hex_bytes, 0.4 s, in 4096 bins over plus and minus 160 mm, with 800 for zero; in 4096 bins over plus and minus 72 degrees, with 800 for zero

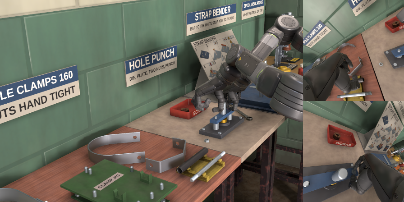R 301 549 1437, 0 100 0, -24 0 97, 9, tips 15 30 106, 18 63 108, 6 45 63, -10 41 56, -22 42 51. L 171 453 1167, 0 100 1, 92 0 -39, 14, tips 18 -26 106, 17 -67 107, 6 -44 75, -10 -40 66, -21 -39 60. Base. Camera 606, -1 33 95, 100 4 0

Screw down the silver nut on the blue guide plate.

81981A7FF8017FC2A3DD68027EA7FF7FA8347FC80080080E8008008007FB7F380F8047FE800800800800D93800800800800800800800800800800800800800800800800800800
